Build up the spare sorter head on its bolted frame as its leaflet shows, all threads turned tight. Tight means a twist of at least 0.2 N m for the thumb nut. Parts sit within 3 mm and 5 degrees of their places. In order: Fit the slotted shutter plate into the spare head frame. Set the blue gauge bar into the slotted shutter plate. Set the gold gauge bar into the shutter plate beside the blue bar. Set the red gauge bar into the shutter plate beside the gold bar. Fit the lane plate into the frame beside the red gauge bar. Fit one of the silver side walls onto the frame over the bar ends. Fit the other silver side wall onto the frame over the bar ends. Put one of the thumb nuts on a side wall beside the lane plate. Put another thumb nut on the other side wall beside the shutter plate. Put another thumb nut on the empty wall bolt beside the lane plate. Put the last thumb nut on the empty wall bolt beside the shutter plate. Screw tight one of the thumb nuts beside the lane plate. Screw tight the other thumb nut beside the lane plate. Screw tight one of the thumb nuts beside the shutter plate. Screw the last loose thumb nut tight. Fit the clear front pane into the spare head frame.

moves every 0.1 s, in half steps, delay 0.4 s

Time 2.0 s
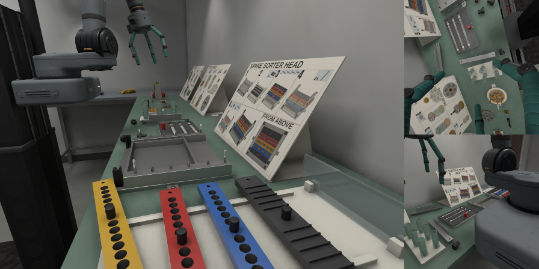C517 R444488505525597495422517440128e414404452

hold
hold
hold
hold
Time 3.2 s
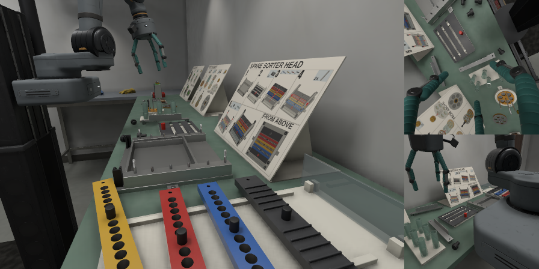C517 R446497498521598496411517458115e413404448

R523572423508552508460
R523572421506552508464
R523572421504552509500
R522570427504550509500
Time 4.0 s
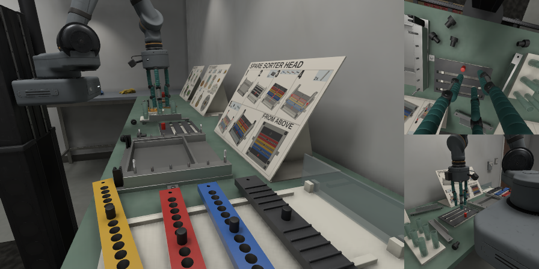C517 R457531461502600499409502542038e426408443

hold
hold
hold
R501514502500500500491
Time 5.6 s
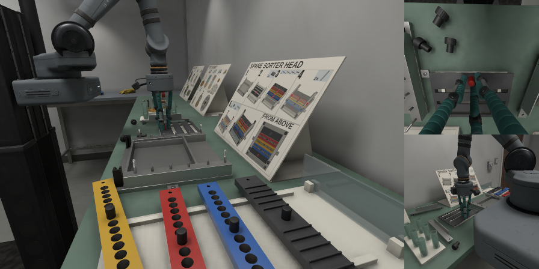C517 R459550456500600500416500554025e443420446

hold
hold
hold
hold
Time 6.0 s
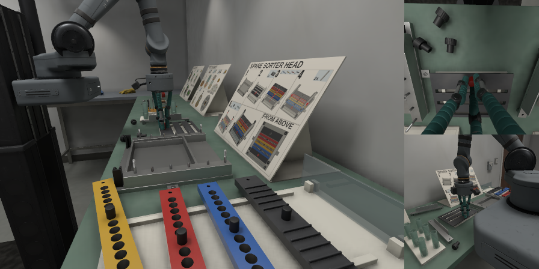C517 R459550456500600500416500554016e443420446

R500484500
R500468500
R500462500
R500466500
R502480500
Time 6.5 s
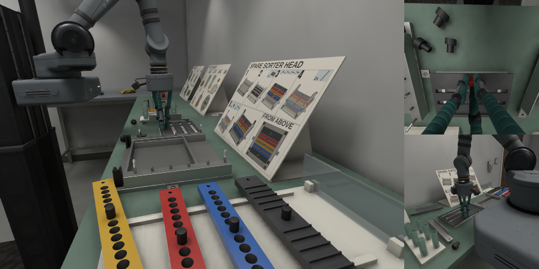C517 R459550456500600500416500554015e443420446

R502494500
hold
R500498500500500498500
hold
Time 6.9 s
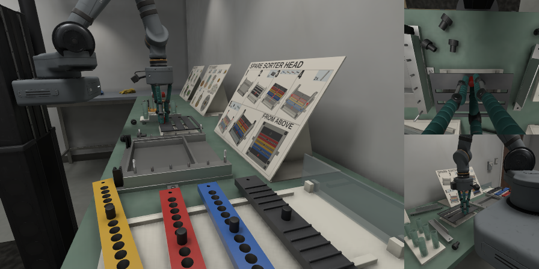C517 R459543456499600500416500554015e438415444

R500494500
R502468499
R508440494
R530430479500500498500
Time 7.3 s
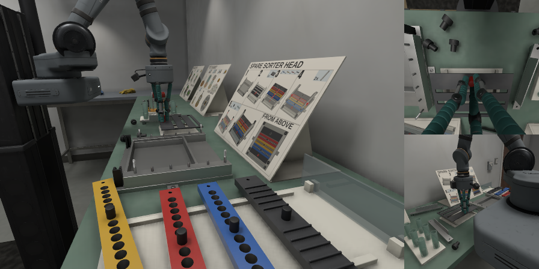C517 R459542456499600500416500554015e437415443

R553438461
R568462440499502498500
R568488424499502496500
R541500407499500494500
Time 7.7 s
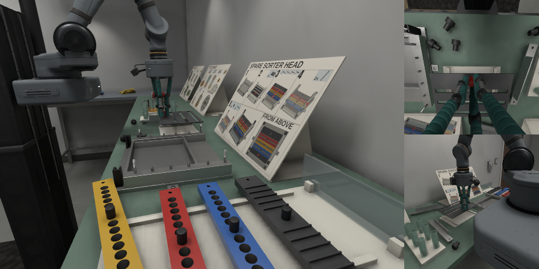C517 R460536455500600500416500554015e433411440

R514498394
R496498390498502493500
R494498389
R494498391
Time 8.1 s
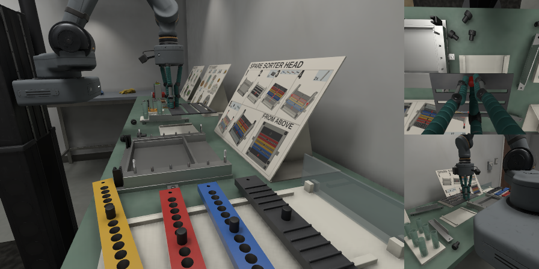C517 R472527444500600500416500555015e433411432

R491498393499500498500
R476500397497500495500
R458498401
R440498409499502498500
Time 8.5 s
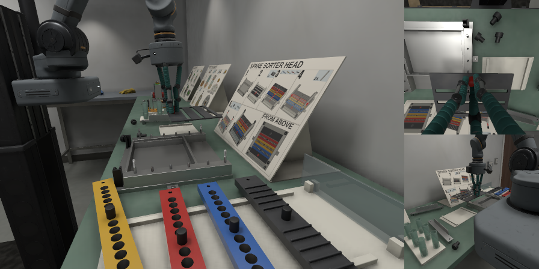C517 R473527420503600500417503555015e430411419

R433506420499502498500
R440532434e472510454
R452558451e499524452
R474564473
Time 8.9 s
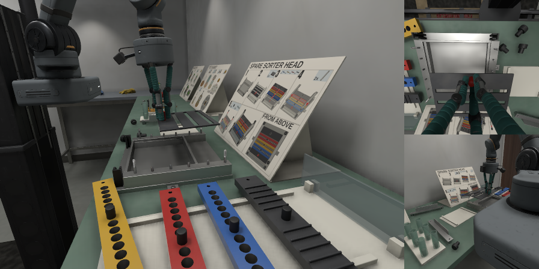C517 R468527398505600500416505555015e424411407

R494554492500500498500
R501528502
R500506502
hold
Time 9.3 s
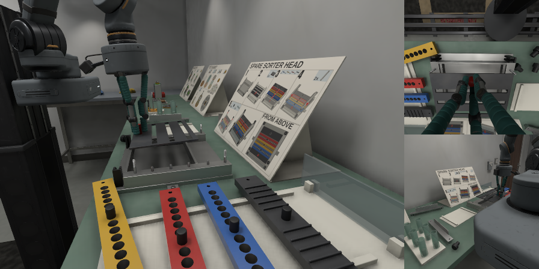C517 R455534383506600499417506555015e419413397

hold
hold
hold
hold
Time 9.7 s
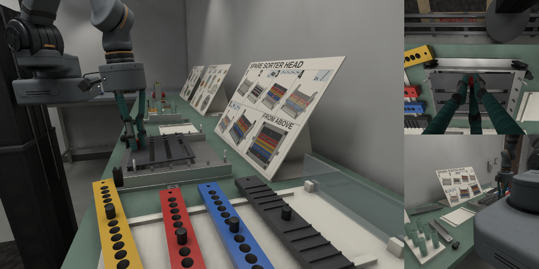C517 R454542382506600499417506555015e423417394

R502498500
hold
hold
hold
R500500502
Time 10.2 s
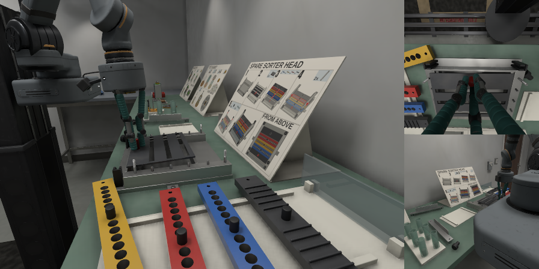C517 R454542382506600499417506556015e423417394

R499502506
R498504508
R498506508
R499506504
R501504502
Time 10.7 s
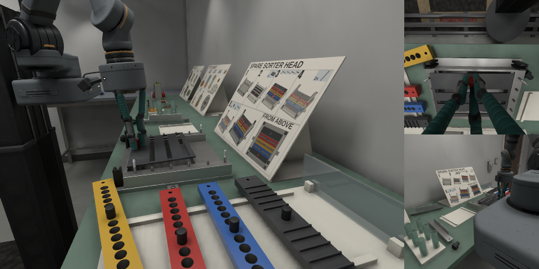C517 R455542382506600499417506556015e423417394

R501502504502500500500
R499500504
R500500502504498499500
R498502500
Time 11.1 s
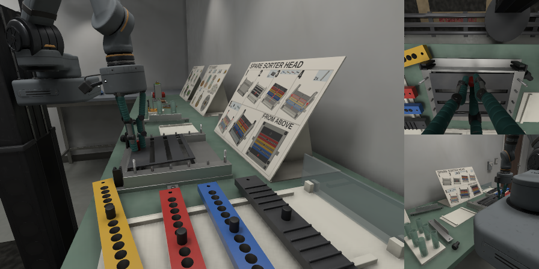C517 R454544383506600499417506556015e424418394

R494500499
R496498499500500502500
R500498500499500506500
R502502499501502506500
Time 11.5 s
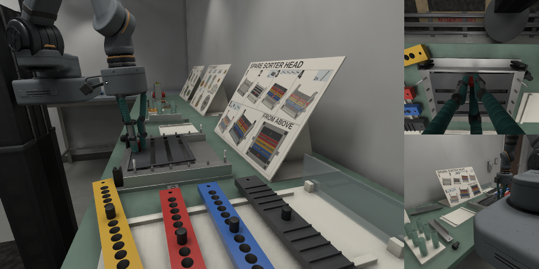C517 R454544384506600501417504555015e425418394

R502506499499500504500
R500504500
hold
hold
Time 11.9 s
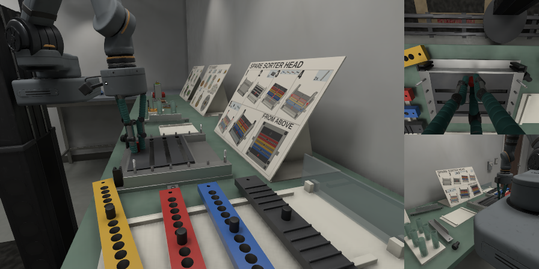C517 R454545384503600501416502555015e426419393

R500502500500500500513
hold
hold
hold
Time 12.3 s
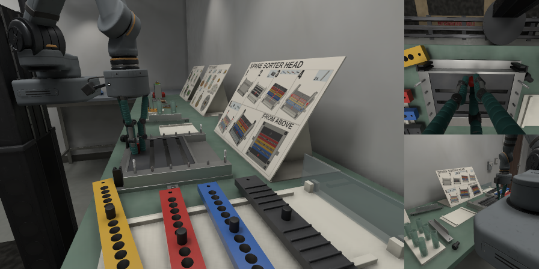C517 R454545383501600501416501555015e428420393

hold
hold
R503474497498500500504
R512450486496498499500
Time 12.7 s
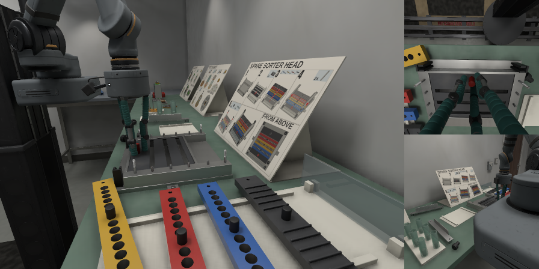C517 R454546383501600501416501555028e428420393

R532456461484494496500
R554478433475492494500
R568492416468490494500
R571498410466488494500
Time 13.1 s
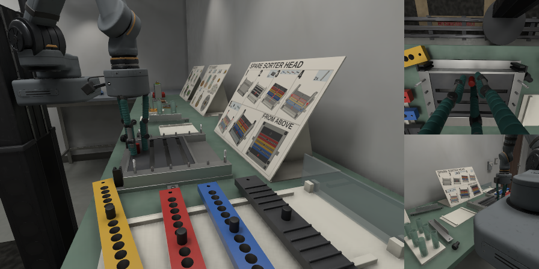C517 R454544383501600500416501555029e426418394

R571500412465488493500
R571498412463490493500
R575498413463490493500
R575498413462488495500
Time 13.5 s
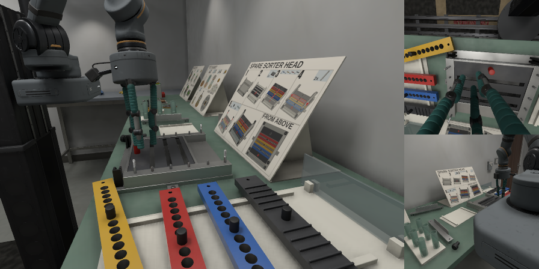C517 R464537370505599485414512549032e428417395

R573496411462488495500
R571496410462490495500
R571496410462490495500e530568485
R573498413464490497500e529572484
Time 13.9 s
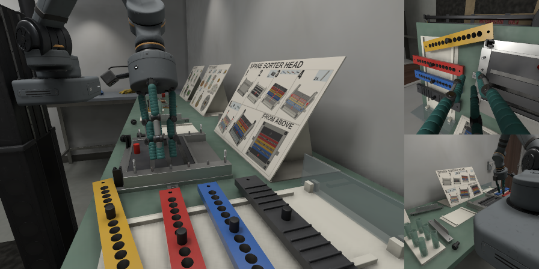C517 R479538352511592461411526537032e436424394

R570496414464492497500
R567498420464492497500
R552510441472492497500
R532520462482494498500
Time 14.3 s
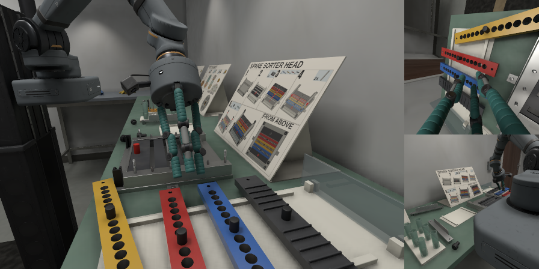C517 R494537333517578440409536521032e444436391

R515514481490498498500
hold
hold
hold
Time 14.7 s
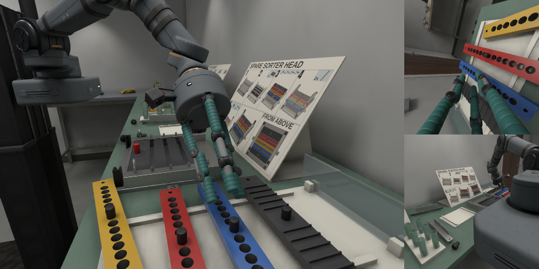C517 R507538317520564426408539509032e451452387

hold
hold
hold
R500502498
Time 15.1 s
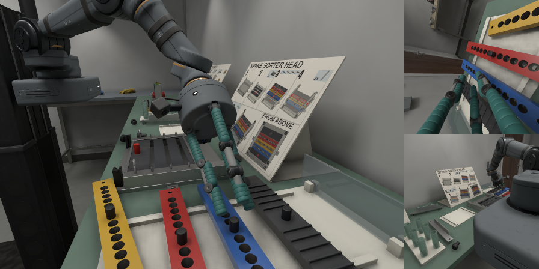C517 R510540314522559422409540505032e453456387

hold
R500500500
hold
hold
R498514500498500500496
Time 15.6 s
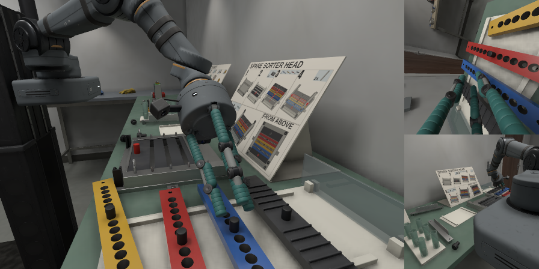C517 R509540314522559422409540505032e453456386

R499528498
R501532494
R502526492
R501514494
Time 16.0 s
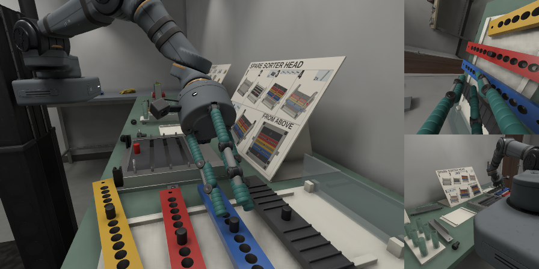C517 R509540314522559422409541505032e453456387

R500506498
hold
R500506500502500500490
R500506500502500500490
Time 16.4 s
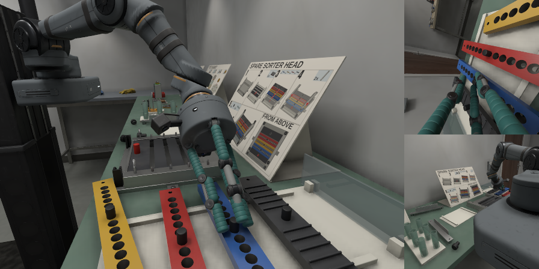C517 R509546312522558422409541505028e454462386

R500506500502500500490
R502504500500500500485
hold
hold
hold
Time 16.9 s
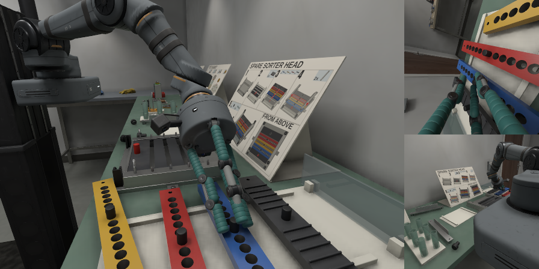C517 R509546312522558422409541505024e454462385

hold
hold
hold
R497472505
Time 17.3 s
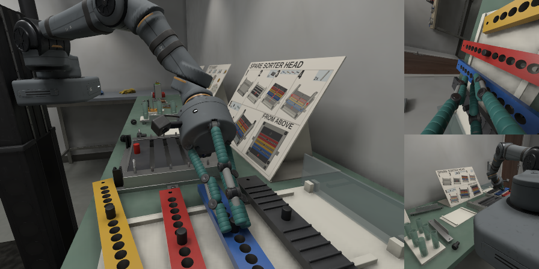C517 R509547313522558422409541505017e454462386

R490448516
R474438541
R457448568
R449462582
R444476587500504502500
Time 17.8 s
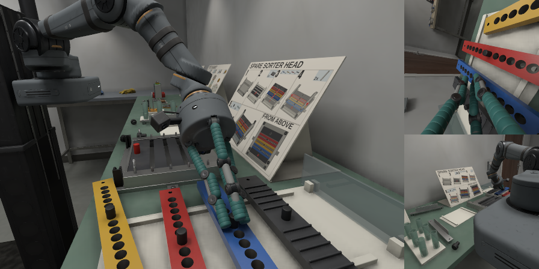C517 R509545313522559422409541505017e453460386

R443488589
R443494591
R440498592500504500500
R439498590
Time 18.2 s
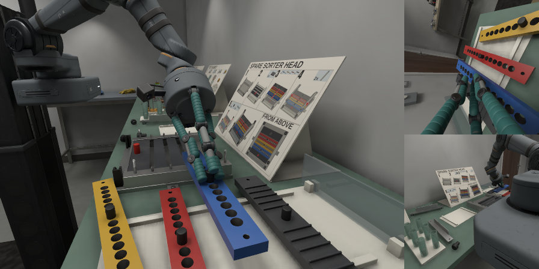C517 R500534328523558422409541504017e447446393

R440500592e478484563
R442500593
R440500592500504500500
R441498591
